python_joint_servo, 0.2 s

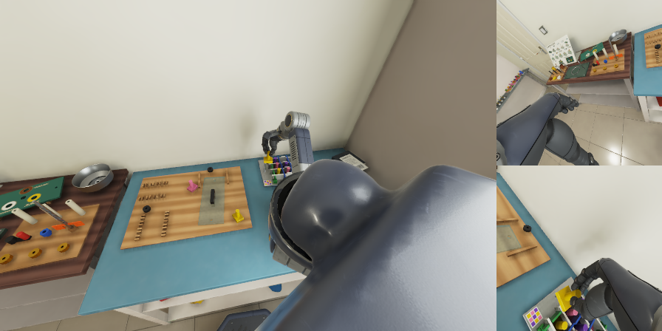R joints 78 44 -25 79 36 -85 -25, 396 -619 167, 0 0 -100, 93 -36 0, 8, tips 15 34 124, 24 57 125, 7 57 125, -10 43 56, -22 42 51. L joints 93 77 -44 115 85 -101 14, 354 394 374, 0 0 -100, -100 0 0, 96, tips 15 12 123, 21 -106 124, 4 -106 125, -13 -107 122, -28 -104 102. Torso joints 577. Base. Head -52 44. Camera 83 -65 692, 44 -57 -70, -79 -62 0
right.servo_j([1.356, 0.760, -0.436, 1.373, 0.629, -1.482, -0.441])
right.gripper.move(0.008)
right.move_thumb(0.015, 0.034, 0.124)
right.move_index(0.024, 0.057, 0.125)
right.move_middle(0.007, 0.057, 0.125)
right.move_ring(-0.010, 0.043, 0.056)
right.move_little(-0.022, 0.042, 0.051)
left.servo_j([1.620, 1.337, -0.768, 2.008, 1.491, -1.771, 0.236])
left.gripper.move(0.096)
left.move_thumb(0.015, 0.012, 0.123)
left.move_index(0.021, -0.106, 0.124)
left.move_middle(0.004, -0.106, 0.125)
left.move_ring(-0.013, -0.107, 0.122)
left.move_little(-0.028, -0.104, 0.102)
torso.move(0.577)
base.move(0.000, 0.000, 0.000)
head.move(-0.906, 0.769)

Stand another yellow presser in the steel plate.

right.servo_j([1.370, 0.868, -0.396, 1.159, 0.697, -1.429, -0.598])
right.gripper.move(0.000)
right.move_thumb(0.016, 0.044, 0.121)
right.move_index(0.023, 0.052, 0.123)
right.move_middle(0.006, 0.052, 0.123)
right.move_ring(-0.010, 0.042, 0.056)
right.move_little(-0.021, 0.041, 0.052)
